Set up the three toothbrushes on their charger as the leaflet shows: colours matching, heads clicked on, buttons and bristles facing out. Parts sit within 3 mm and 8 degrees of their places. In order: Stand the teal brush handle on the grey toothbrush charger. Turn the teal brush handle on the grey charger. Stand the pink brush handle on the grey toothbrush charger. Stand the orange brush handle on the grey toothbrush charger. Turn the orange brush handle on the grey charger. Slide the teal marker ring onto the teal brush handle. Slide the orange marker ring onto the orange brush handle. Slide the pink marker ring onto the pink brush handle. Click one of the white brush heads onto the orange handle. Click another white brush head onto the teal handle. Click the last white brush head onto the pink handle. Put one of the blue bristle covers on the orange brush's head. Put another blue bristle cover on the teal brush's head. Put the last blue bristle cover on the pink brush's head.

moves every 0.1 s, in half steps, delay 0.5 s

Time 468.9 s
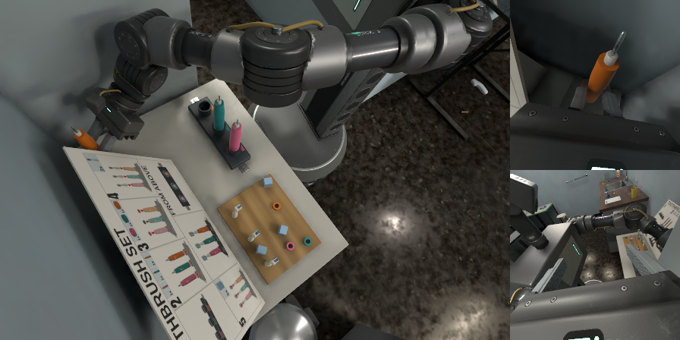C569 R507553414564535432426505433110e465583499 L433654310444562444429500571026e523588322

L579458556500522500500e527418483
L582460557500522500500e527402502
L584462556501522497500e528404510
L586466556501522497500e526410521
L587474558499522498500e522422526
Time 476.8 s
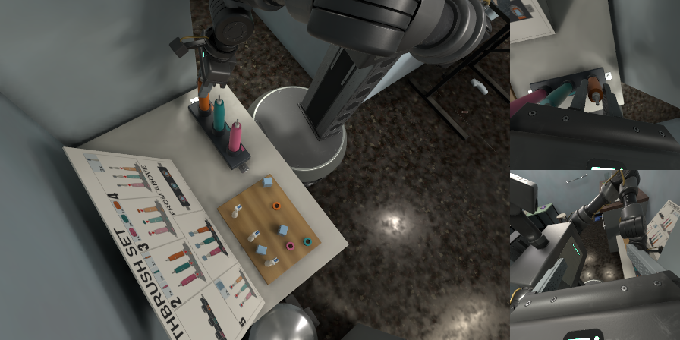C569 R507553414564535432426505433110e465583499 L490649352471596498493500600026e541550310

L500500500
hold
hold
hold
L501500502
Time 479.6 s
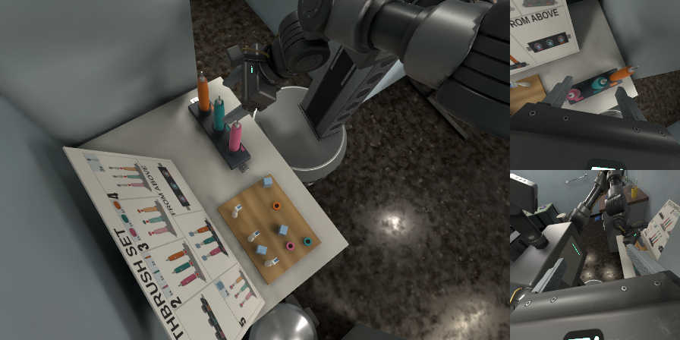C569 R507553414564535432426505433110e465583499 L505634333445584499498500600080e569544287

hold
B499500501
B498500501
B498500501
B498500501
B497500501
B497500501
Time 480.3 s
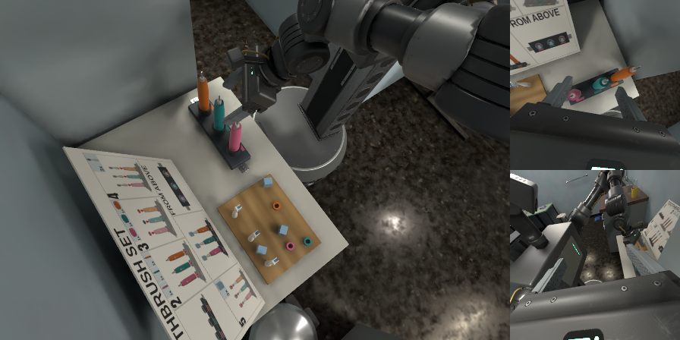C569 R507553414564535432426505433110e465583499 L505634333445584499498500600080e568544288

B497500502
B496500502
B496500502
B496500502
B496500502
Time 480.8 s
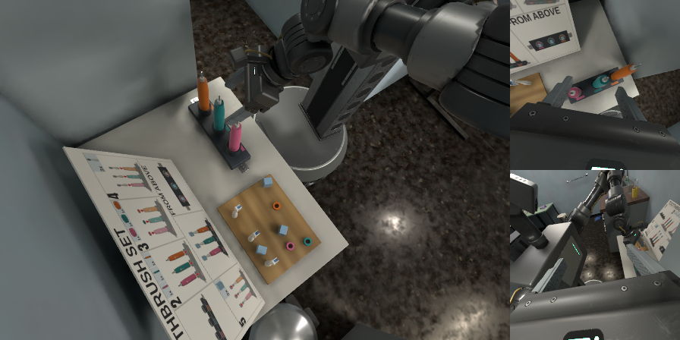C569 R508553414564535432426505433110e466583499 L507634333445584499497500600080e570544288

B495500502
B495500503
B495500503
B495500502
B494500502
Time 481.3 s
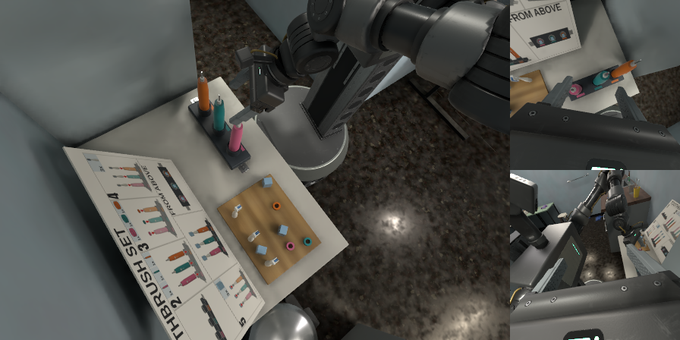C569 R510553414565535432426505432110e467583499 L509634333445584498497500600080e573544289

B494500503
B495500503
B495500502
B495500502
B495500503
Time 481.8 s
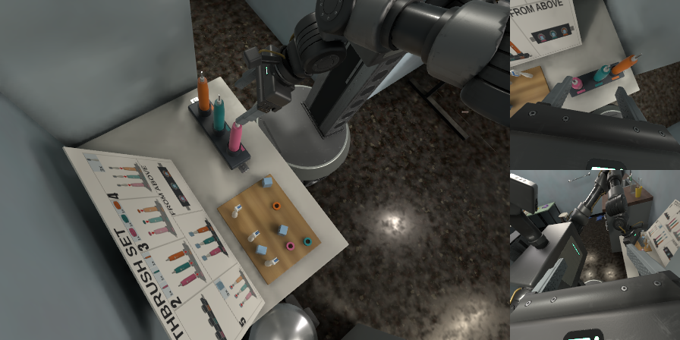C569 R512553414565535433427505432110e469583499 L512634334445584498496500600080e576544290

B495500503
B495500502
B495500502
B495500502
B495500502
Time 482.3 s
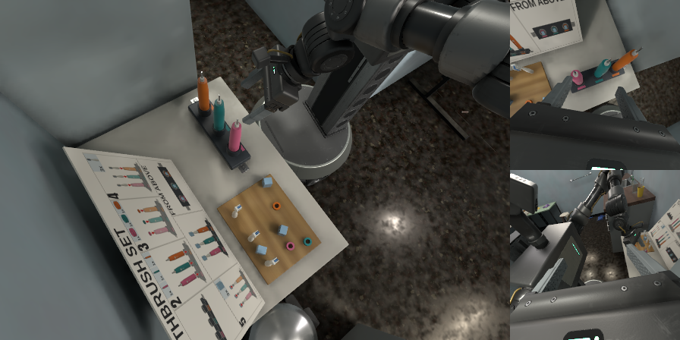C569 R515553415566535433428505431110e471583499 L516634334446584497495500600080e581544291

B496500502
B497500502
B497500502
L500500500 B497500502
B497500501
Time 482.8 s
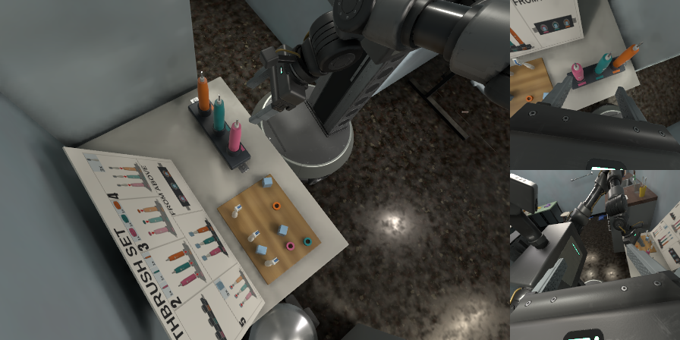C569 R518553415567535434428505430110e473583499 L519634335446584497494500600080e585544292

B497500501
hold
B498500501
hold
hold
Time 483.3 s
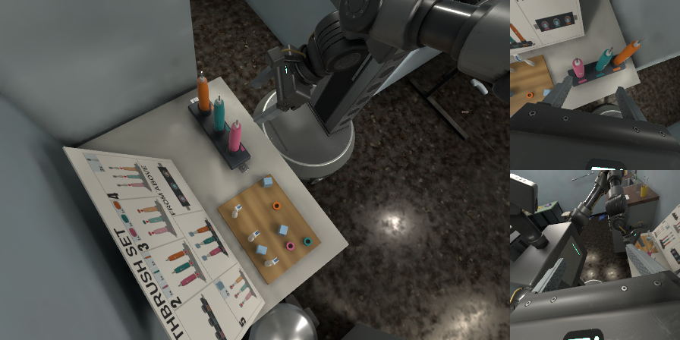C569 R520553416567535435429505430110e474583499 L522634335446584496493500600080e587544293

hold
B495500502
B487500506
B483500508
B488500506
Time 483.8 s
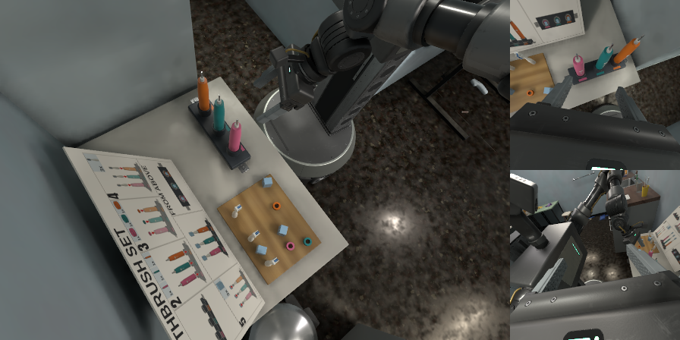C569 R521553416567535435429505430110e474583499 L523634335446584496493500600080e588544293

hold
hold
hold
hold
hold
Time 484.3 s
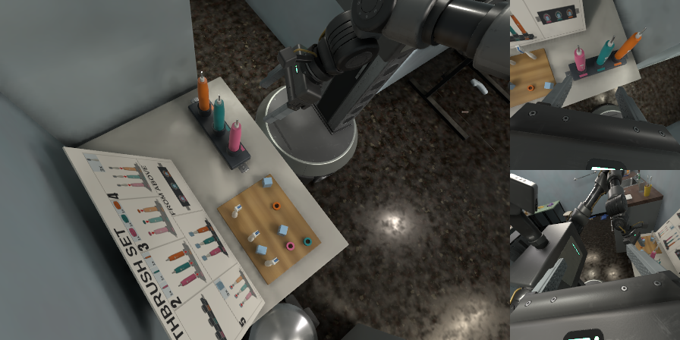C569 R526553417568535436430505428110e478583499 L529634336446584495491500600080e596544295

hold
hold
hold
hold
L508506486500496500500
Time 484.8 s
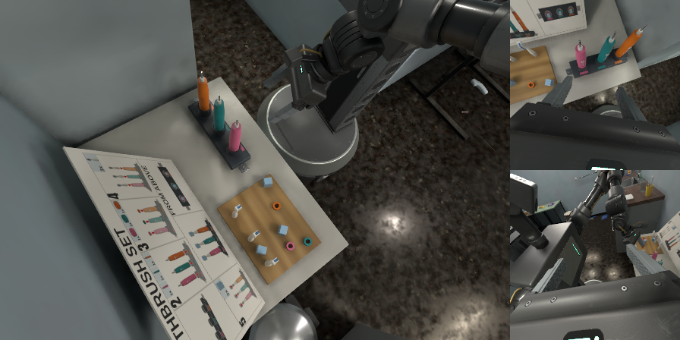C569 R525553417568535436430505428110e478583499 L529634336446584495491500600080e596544295

L516514466500492500500
L525524443500484500500
L532532423501476502493
L537536411501472502500
L541538409498468501483e546550456
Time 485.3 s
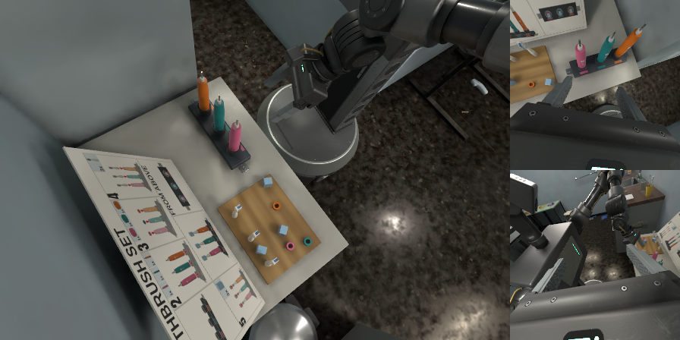C569 R526553417568535436430505428110e478583499 L529634336446584495491500600080e596545294

L541538409498466501500e543554462
L540540407498464501487e550562458
L541540404498464501500
L542538406498466501490
L543538408500466500500e552550478
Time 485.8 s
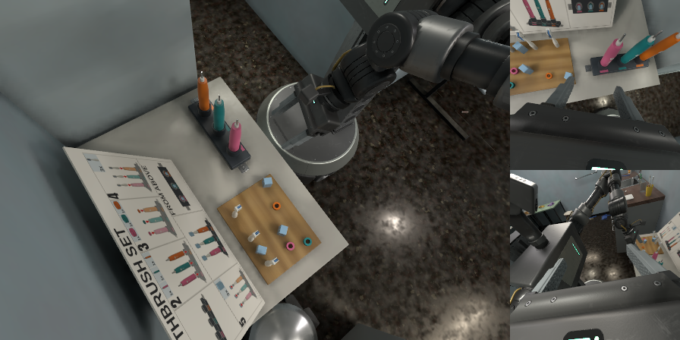C569 R526553417568535436430505428110e478583499 L538642317447583485471499596066e607555284

L542538410500468500500e553556480
L539536414497472499500
L534532422498476501500
L529528436498482501500
L520524454500490500500
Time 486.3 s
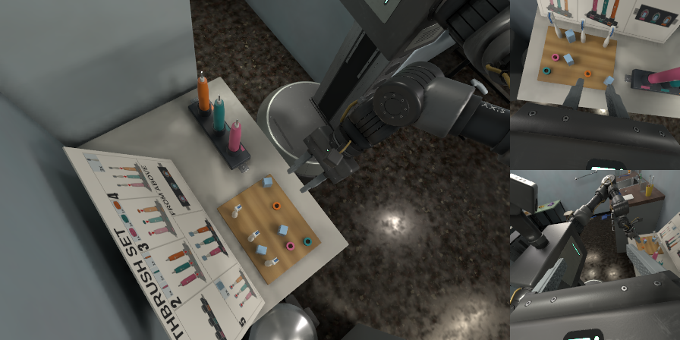C569 R526553417568535436430505428110e478583499 L549653291454583468442499581038e622571275

L512522468e528532496
L507522476e519530497
L504514486498500501500e508516498
hold
hold
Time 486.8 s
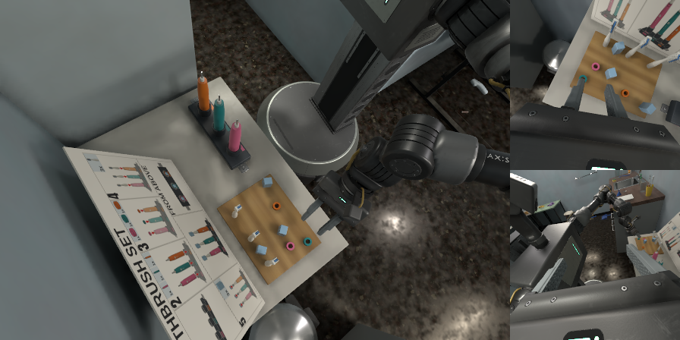C569 R526553417568535436430505428110e478583499 L558662270463583458425500566038e634581272

L500498500500500500500
hold
L500500500
hold
hold
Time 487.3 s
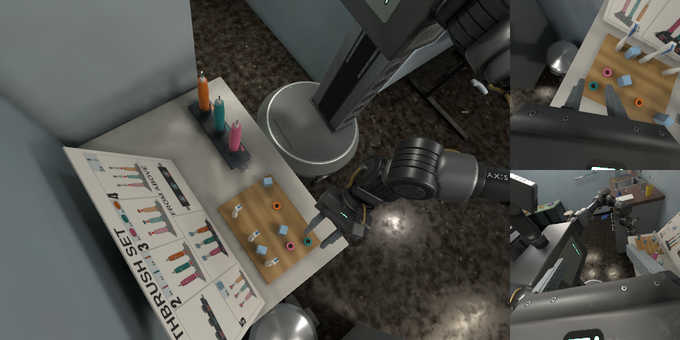C569 R526553417568535436430505428110e478583499 L560666266463583457424500565038e637585272

L497512499
L494526497
L494532494
L493532492
L494530494
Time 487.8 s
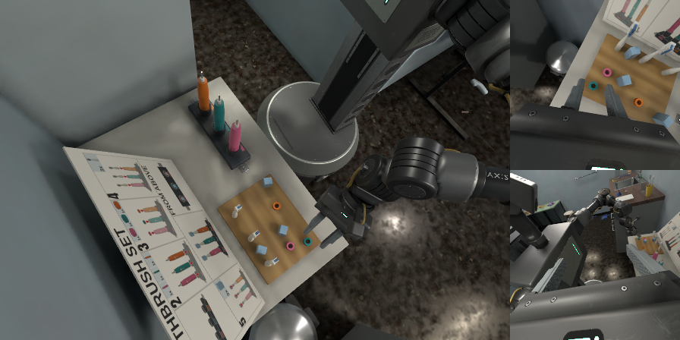C569 R526553417568535436430505428110e478583499 L560666266463583457424500565038e637585272

L495524496500500500500
L498512497
hold
hold
L500500500500500500463
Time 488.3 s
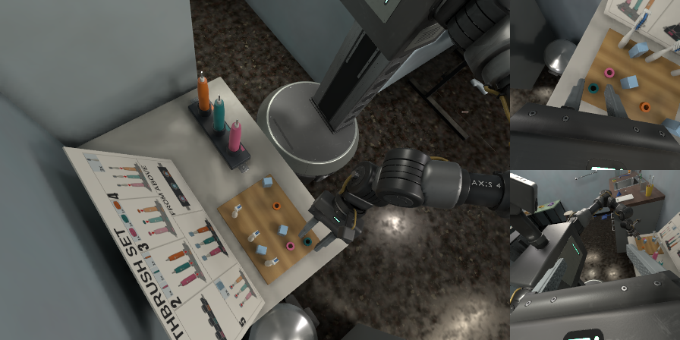C569 R526553417568535436430505428110e478583499 L558674265463583457424500565038e635589271

L500500500
hold
hold
hold
hold
L500498500
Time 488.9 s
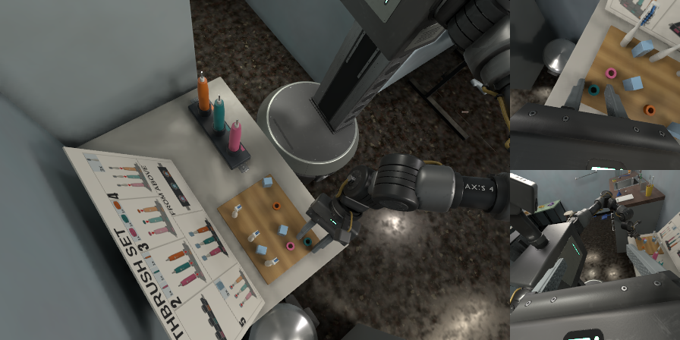C569 R526553417568535436430505428110e478583499 L557675264463583457424500565032e634590271

L500486500
L501472502
L501466502
L500468500
L500480500
hold
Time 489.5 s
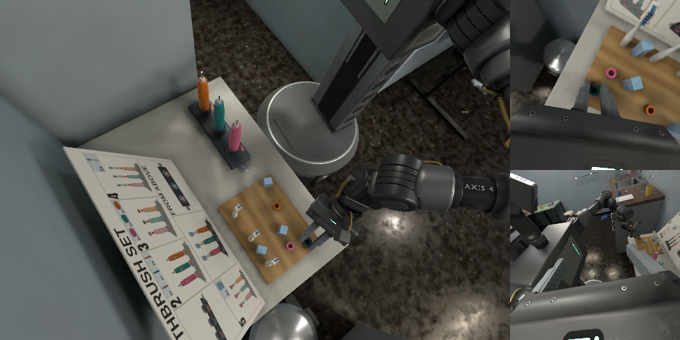C569 R526553417568535436430505428110e478583499 L557675264463583457424500565019e634590271

hold
L491492512500502500500
L480482530
L469472551500506500500e447472504
L458462569500508500500e430458509
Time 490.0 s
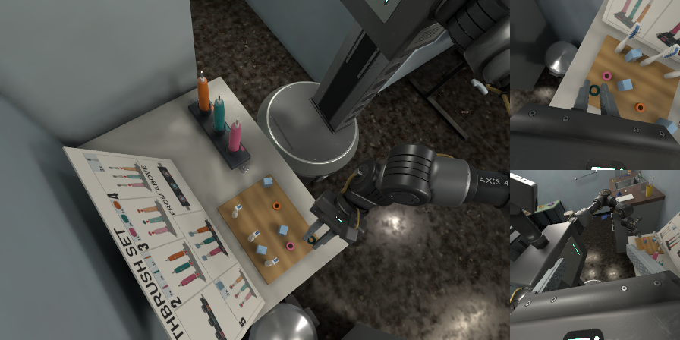C569 R526553417568535436430505428110e478583499 L558668264463583457424500565019e636586271

L453458576499510498500
L451454580499510498500
L449454581502512499500
L449456581502512499500e417438537
L449454581500512500500e417424548
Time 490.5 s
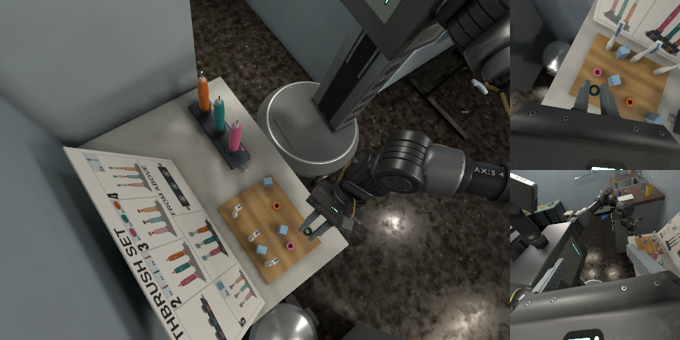C569 R526553417568535436430505428110e478583499 L553664270462583458426500567019e630583272

L449454581500514500500e427436550
L450454583500514500500
L450454583500512500500e436442558
L451456580500512500500e443434566
L450454583500512500500e449442565
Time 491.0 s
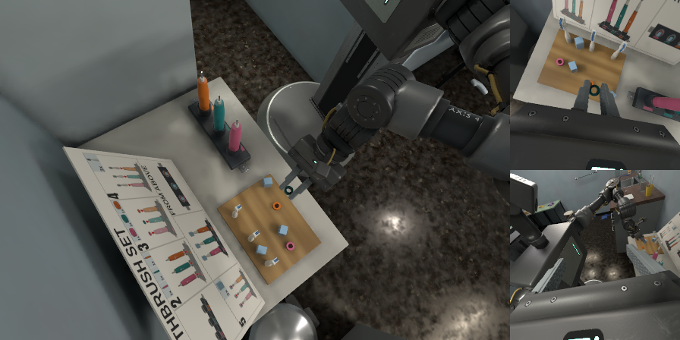C569 R526553417568535436430505428110e478583499 L538651294458583463434500575019e602565281

L450454583500512500500e454456562
L452456579500510500500e460464556
L457462567501508502500e467470552
L463470557501508502500
L467480543
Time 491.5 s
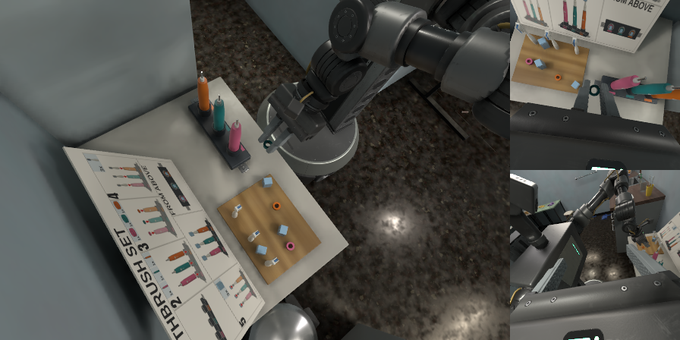C569 R526553417568535436430505428110e478583499 L526640315454583467443500582019e588552295

L468490534
L468500525
L472506516
L483506507
hold
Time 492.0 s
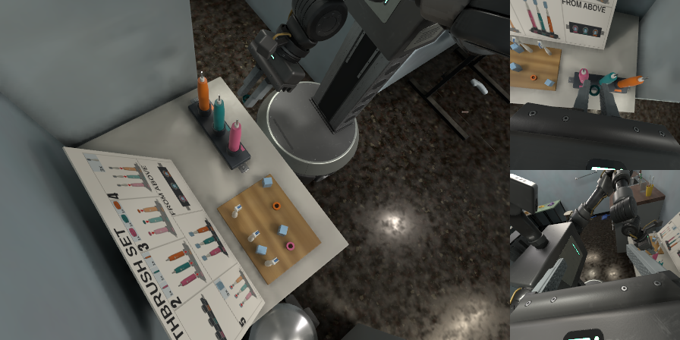C569 R526553417568535436430505428110e478583499 L513628336451582472451500587019e576542312

hold
hold
hold
hold
L487500493
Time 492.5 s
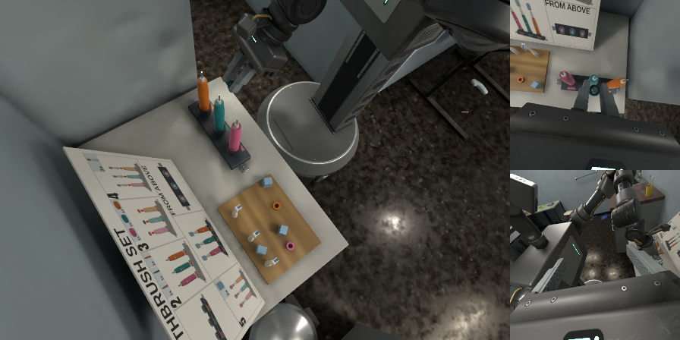C569 R526553417568535436430505428110e478583499 L506628341451583472451500587019e571543316

L476500486
L473504485502500499500
L476506486
L485510490
L494514497
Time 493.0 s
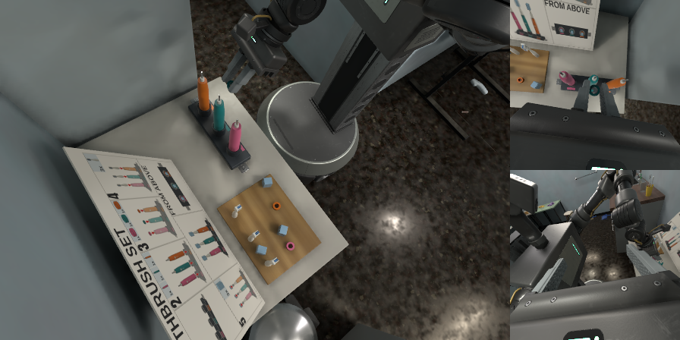C569 R526553417568535436430505428110e478583499 L505628340451582472451500587019e571544316

L500516500
L500518500
L500520500
L500520500e491506505
L500520500
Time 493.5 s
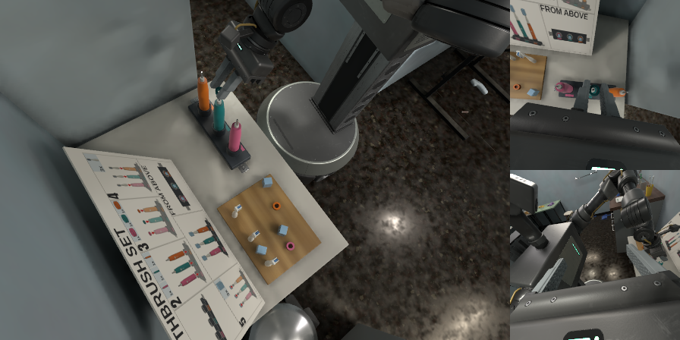C569 R526553417568535436430505428110e478583499 L500631337451583473451500587019e569547314

L500518500
L502516499
L502514499
hold
hold
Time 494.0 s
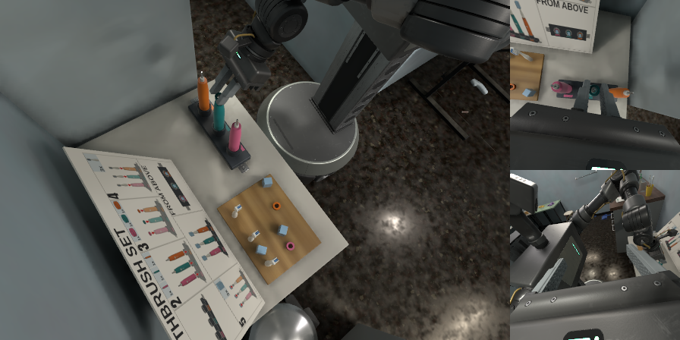C569 R526553417568535436430505428110e478583499 L500635337451583473451500587019e568549315

hold
hold
L500502500
L500504500499500498519
hold
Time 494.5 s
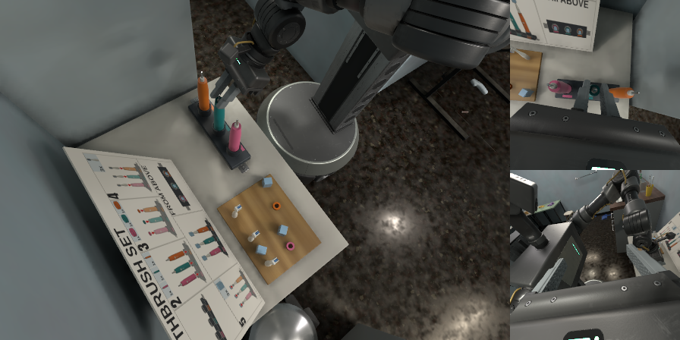C569 R526553417568535436430505428110e478583499 L500639337451583473451500587019e566552314

L500504500500500500500
hold
L503498501
L515490506
L528484510
L542488502
L552498487500498500500
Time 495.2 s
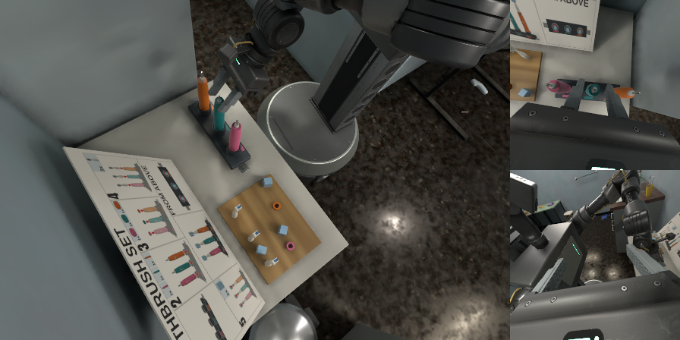C569 R526553417568535436430505428110e478583499 L500640337451583473451500587038e566552315

L558516468500496500500
L563530449500494500500
L565540436499494498500e539520446
L564542430500494500500e547526440
L559542426500494500500e552534437
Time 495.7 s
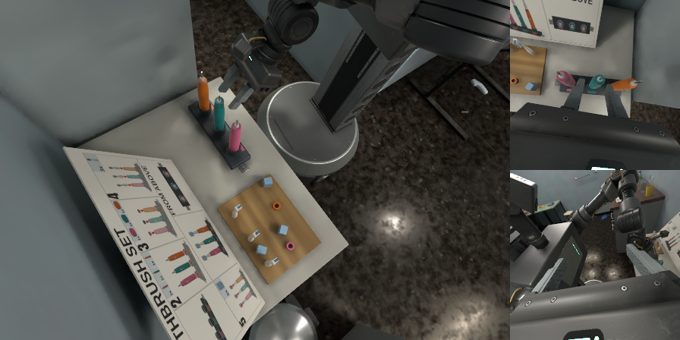C569 R526553417568535436430505428110e478583499 L509637337451583472451500587038e570549312

L558544422500492500500
L552544421500492500500
L548542418500494500500
L543542417500494500500
L537538418498494501500e587568443
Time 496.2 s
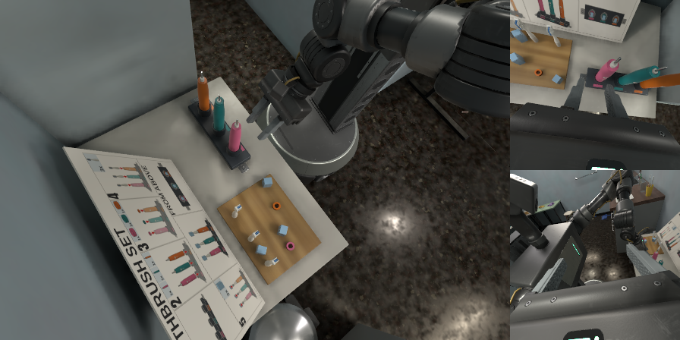C569 R526553417568535436430505428110e478583499 L526647320452582470446500584038e581555297

L529532429498494501500
L520528445
L510526465
L504522477
L500514488
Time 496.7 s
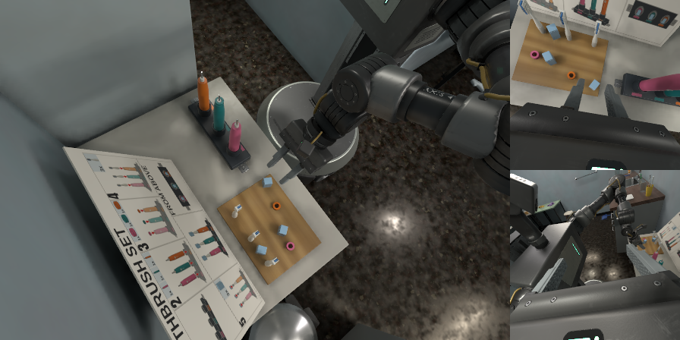C569 R526553417568535436430505428110e478583499 L538659298454582467441500581038e603571279

hold
hold
hold
hold
L496512497
